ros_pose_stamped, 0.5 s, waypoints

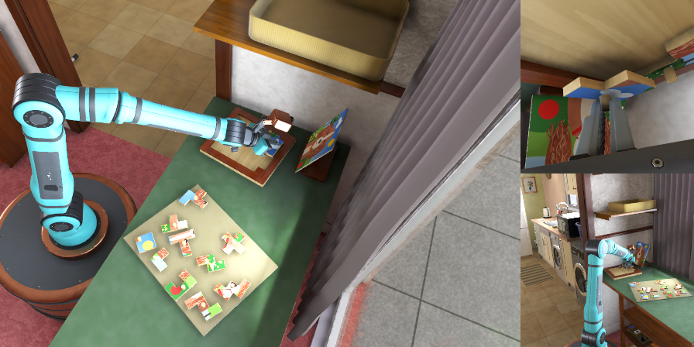R 815 289 64, 66 39 -64, -51 86 -1, 7. Camera 783 -594 1239, 0 54 -84, 99 13 8
pose: {position: {x: 0.8153, y: 0.2893, z: 0.0645}, orientation: {x: -0.242, y: 0.873, z: 0.110, w: 0.408}}
gripper: {position: 0.0075}

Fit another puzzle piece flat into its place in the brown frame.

pose: {position: {x: 0.8158, y: 0.2890, z: 0.0516}, orientation: {x: -0.242, y: 0.873, z: 0.109, w: 0.408}}
gripper: {position: 0.0000}
